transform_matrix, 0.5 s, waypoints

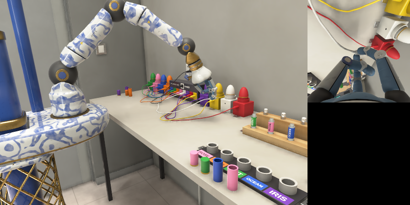R 627 -258 109, 39 -18 -90, 83 -36 43, 16, tips 0 28 103, 11 -1 143, -9 -1 143. Base. Camera -56 -975 360, 46 85 -26, 87 -49 -7
matrix: 0.404 0.830 0.385 0.627 0.915 -0.360 -0.183 -0.258 -0.013 0.426 -0.904 0.109; gripper: 0.016; thumb: 0.000 0.028 0.103; index: 0.011 -0.001 0.143; middle: -0.009 -0.001 0.143
base: 0.000 0.000 0.000

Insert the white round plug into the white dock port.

matrix: 0.001 0.904 0.427 0.669 1.000 0.001 -0.006 -0.225 -0.006 0.427 -0.904 0.080; gripper: 0.021; index: -0.012 -0.003 0.129; middle: 0.014 -0.004 0.128
